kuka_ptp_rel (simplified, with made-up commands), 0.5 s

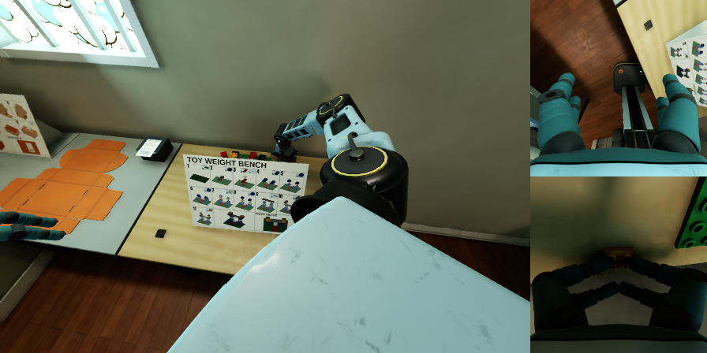R joints 60 66 -110 58 -100 37 170, 411 -629 787, 10 -32 -94, 95 31 0, 20, tips 19 -18 109, 19 19 109, -19 7 109, -19 -7 109. L joints 111 42 -94 101 -73 97 -31, 458 152 1182, 0 0 -100, 0 -100 0, 112, tips 19 66 131, 19 -66 131, -19 -66 131, -19 66 131. Torso joints 793. Base. Head -52 54. Camera 99 -59 1484, 36 -46 -81, -79 -62 0

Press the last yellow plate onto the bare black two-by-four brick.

R: PTP_REL {A1 0.02, A2 0.03, A3 -0.01, A4 0.05, A5 -0.04, A6 0.00, A7 0.04}
R: GRIP(4.9)
R: SET_thumb({thumb_x 0.0, thumb_y 6.6, thumb_z -5.0})
R: SET_index({index_x 0.0, index_y -12.0, index_z -7.4})
R: SET_middle({middle_x 0.0, middle_y -7.2, middle_z -8.1})
R: SET_ring({ring_x 0.0, ring_y 7.2, ring_z -8.1})
